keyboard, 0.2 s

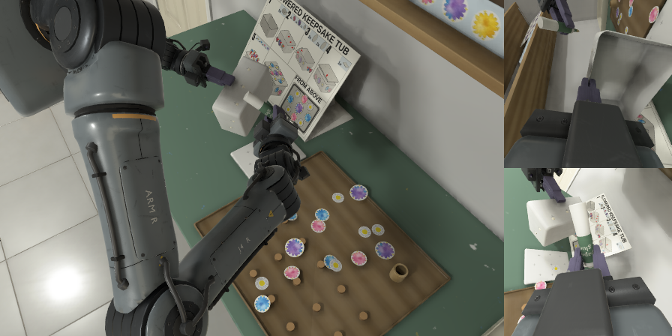R 44 654 627, 3 28 96, 60 -77 21, 21. L -70 702 803, 88 5 -48, 9 96 27, 2. Base. Camera 923, -1 81 59, 100 1 0

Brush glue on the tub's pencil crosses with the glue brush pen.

R> d41 f10 s39 k4 e6 l16 x21 L> x1
